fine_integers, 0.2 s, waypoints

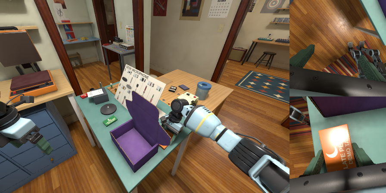R 541 -166 820, -23 30 -92, 78 63 1, 68. L 409 336 1037, 2 -1 -100, -30 -96 0, 110. Base. Head -6 36. Camera 170 -9 1388, 81 -8 -59, -10 -100 0
54092,-16626,82009,-11951,-25124,-2535,6798,40885,33616,103710,30981,-4692,344,11000,0,0,0,-985,6281

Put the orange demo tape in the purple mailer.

54784,-17603,85875,-12527,-24952,-2487,5802,40881,33618,103724,30982,-4693,348,11000,-3,9,0,-988,6282
